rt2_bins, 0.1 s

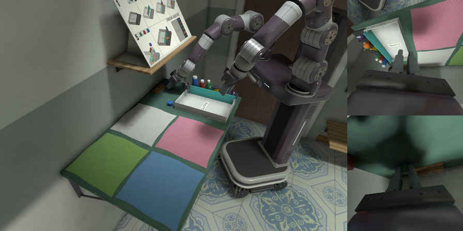R 617 -225 21, 39 -47 -79, 77 64 0, 21. L 441 188 216, 16 -34 -93, 90 45 -1, 15. Base. Camera 794 890 704, -13 -76 -64, -98 18 -1

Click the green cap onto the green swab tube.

0 126 131 134 127 128 128 219 128 128 128 128 128 128 214 128 128 128
